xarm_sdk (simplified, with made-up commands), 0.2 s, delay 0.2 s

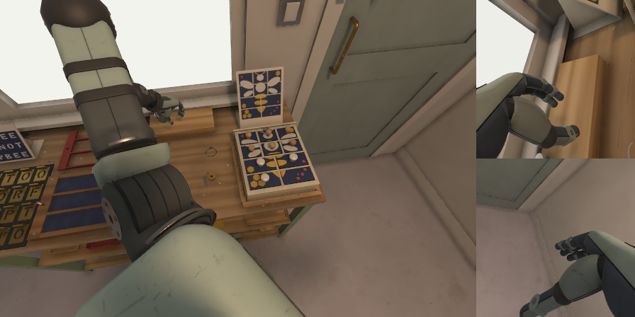R 430 -356 359, 0 0 -100, 100 0 0, 81, tips 13 -10 103, 18 89 104, 3 90 105, -11 90 102. L 296 611 130, -1 2 -100, -97 -25 1, 39, tips 13 -14 104, 20 -65 105, 6 -65 105, -9 -34 55. Base. Head 47 58. Camera 100 52 713, 36 38 -85, 73 -69 0
right.set_servo_cartesian([429.7, -355.9, 358.8, -179.9, 0.0, 90.0])
right.set_gripper_position(850)
right.move_thumb(12.5, -10.3, 103.3)
right.move_index(17.8, 89.0, 104.3)
right.move_middle(3.3, 89.6, 105.3)
right.move_ring(-10.6, 89.9, 102.2)
left.set_servo_cartesian([296.1, 611.3, 130.5, 179.6, 1.6, -75.6])
left.set_gripper_position(406)
left.move_thumb(13.1, -13.8, 104.1)
left.move_index(20.2, -64.8, 105.4)
left.move_middle(5.5, -65.2, 105.3)
left.move_ring(-8.7, -33.6, 54.9)
base.move(0.0, 0.0, 0.0)
head.move(46.7, 58.4)

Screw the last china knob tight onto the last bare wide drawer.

right.set_servo_cartesian([429.7, -355.8, 359.0, -179.9, 0.0, 90.0])
left.set_servo_cartesian([281.8, 686.3, 131.2, 179.8, 1.6, -50.1])
left.set_gripper_position(408)
left.move_thumb(12.9, -14.0, 104.1)
left.move_index(20.2, -65.1, 104.6)
left.move_middle(5.5, -65.1, 105.3)
left.move_ring(-8.7, -33.6, 55.1)
base.move(0.0, 0.1, 0.0)
head.move(46.7, 58.3)
